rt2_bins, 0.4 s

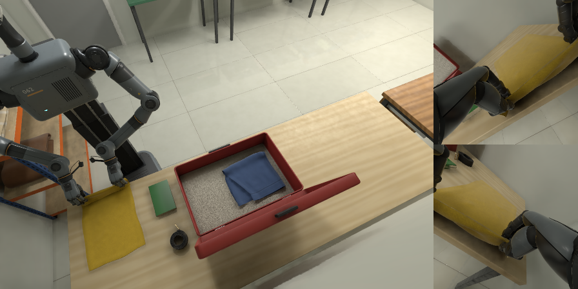R 346 -206 56, 15 -1 -99, 98 -16 15, 3, tips 17 37 123, 24 56 124, 6 57 124, -13 51 121. L 372 -13 51, 14 -2 -99, -98 16 -15, 3, tips 18 -30 125, 24 -49 124, 6 -50 125, -13 -47 121. Base. Camera 1069 229 1172, -46 26 -85, 54 84 -4

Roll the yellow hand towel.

0 134 128 128 134 164 129 255 128 128 128 127 127 128 128 128 128 128 128 128 136 127 128 134 164 129 254 128 128 128 128 128 128 128 128 128 128 128 128 128 128 128
